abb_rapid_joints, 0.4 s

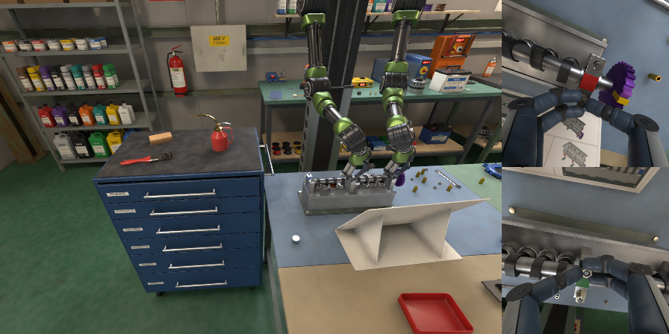R joints -9 17 64 39 -86 78, 535 -80 155, 1 -1 -100, 27 -96 1, 2, tips 0 -12 127, 12 5 129, -12 10 130. L joints -21 22 56 -32 -102 -53, 535 109 157, 1 0 -100, -28 96 -1, 1, tips 0 8 129, 12 -13 130, -12 -8 130. Torso joints 841. Base. Camera 1364 -581 802, -83 4 -56, 6 100 -2
T_ROB_R: MoveAbsJ [-9.2,16.6,63.9,39.1,-86.4,78.4], vmax, fine, tool0;
T_ROB_R: g_MoveTo 1.7;
T_ROB_R: Set_thumb [0.0,-11.5,126.9];
T_ROB_R: Set_index [11.5,4.9,129.5];
T_ROB_R: Set_middle [-11.5,9.6,130.5];
T_ROB_L: MoveAbsJ [-20.7,22.0,56.1,-31.7,-102.1,-53.2], vmax, fine, tool0;
T_ROB_L: g_MoveTo 1.4;
T_ROB_L: Set_thumb [0.0,8.1,128.7];
T_ROB_L: Set_index [11.5,-13.0,129.6];
T_ROB_L: Set_middle [-11.5,-7.8,129.9];
Set_torso [840.6];
Set_base [0.0,0.0,0.0];

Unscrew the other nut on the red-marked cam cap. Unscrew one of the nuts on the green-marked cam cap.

T_ROB_R: MoveAbsJ [-12.7,28.2,45.9,20.6,-108.5,31.6], vmax, fine, tool0;
T_ROB_R: g_MoveTo 0.0;
T_ROB_R: Set_thumb [0.0,-5.4,123.7];
T_ROB_R: Set_index [11.5,-1.2,126.5];
T_ROB_R: Set_middle [-11.5,1.9,126.4];
T_ROB_L: MoveAbsJ [-14.8,29.0,44.7,-2.3,-113.2,-3.5], vmax, fine, tool0;
T_ROB_L: g_MoveTo 0.0;
T_ROB_L: Set_thumb [0.0,-0.3,123.4];
T_ROB_L: Set_index [11.5,-6.1,126.9];
T_ROB_L: Set_middle [-11.5,-2.5,126.8];
